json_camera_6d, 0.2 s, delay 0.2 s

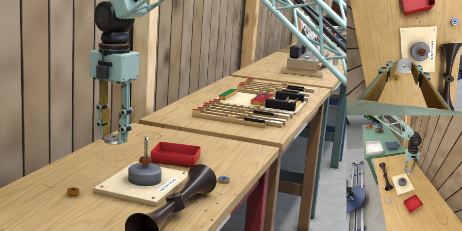R -174 50 1695, -3 97 25, 83 17 -53, 53. Camera 1514, 5 -97 -26
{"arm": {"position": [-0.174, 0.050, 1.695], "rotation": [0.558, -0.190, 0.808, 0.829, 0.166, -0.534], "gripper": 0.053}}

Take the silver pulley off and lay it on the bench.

{"arm": {"position": [-0.242, 0.122, 1.714], "rotation": [0.502, -0.198, 0.842, 0.863, 0.175, -0.474], "gripper": 0.042}}
